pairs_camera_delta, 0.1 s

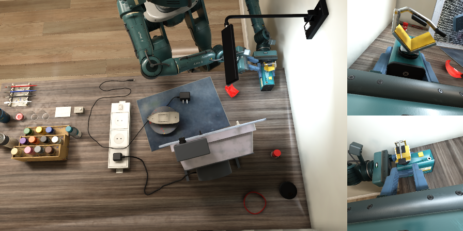R 378 -234 1272, 87 14 47, 2 95 -32, 30. L 452 -196 1338, 3 96 -27, -100 4 5, 50. Base. Camera 2039, -7 -32 -94

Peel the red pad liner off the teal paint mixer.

R: position x=+0 y=+0 z=+0 | L: position x=+2 y=+3 z=+11 rotation rx=-0.1 ry=+0.0 rz=+0.0 grip=-10 | base forward=+0 left=+0 turn_left=+0.0
